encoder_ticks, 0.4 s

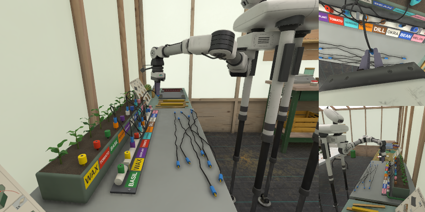R joints -61 108 90 106 -105 -85 -70, 724 59 226, 3 2 -100, 42 -91 -1, 12. Torso joints 679. Base. Camera 630 975 413, 9 -96 -28, -100 -8 -2
1353,3273,3070,3260,858,1083,1255,12,679,0,0,2048

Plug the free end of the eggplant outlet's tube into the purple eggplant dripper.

1282,3262,3047,3256,954,1150,1482,0,678,0,0,2048
